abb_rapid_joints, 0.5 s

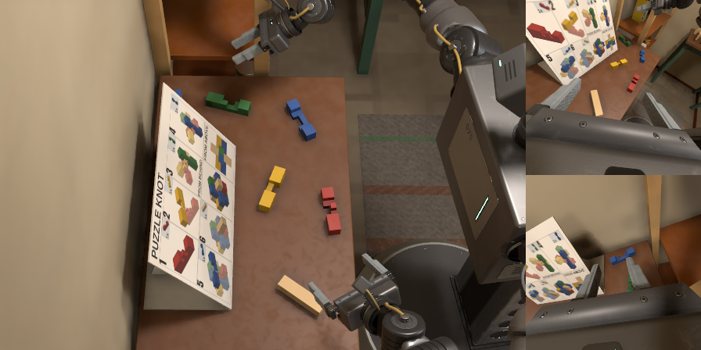R joints 36 73 -14 130 -69 -33 -45, 541 -439 1033, 85 4 -53, -8 -97 -22, 46. L joints 72 63 -51 143 -51 2 -75, 416 150 1064, 30 -81 -51, -93 -36 1, 110. Torso joints 677. Base. Camera 657 687 2440, -8 -49 -87, -99 14 1
T_ROB_R: MoveAbsJ [36.4,73.5,-13.6,130.1,-69.4,-32.6,-44.8], vmax, fine, tool0;
T_ROB_R: g_MoveTo 46.1;
T_ROB_L: MoveAbsJ [72.2,63.1,-51.2,143.1,-51.3,1.9,-75.3], vmax, fine, tool0;
T_ROB_L: g_MoveTo 110.0;
Set_torso [676.8];
Set_base [0.0,0.0,0.0];

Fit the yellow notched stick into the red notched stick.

T_ROB_R: MoveAbsJ [65.7,62.3,-53.2,113.4,-84.5,-36.8,-30.4], vmax, fine, tool0;
T_ROB_L: MoveAbsJ [72.1,63.3,-51.2,143.0,-51.2,2.1,-75.4], vmax, fine, tool0;
Set_torso [675.5];
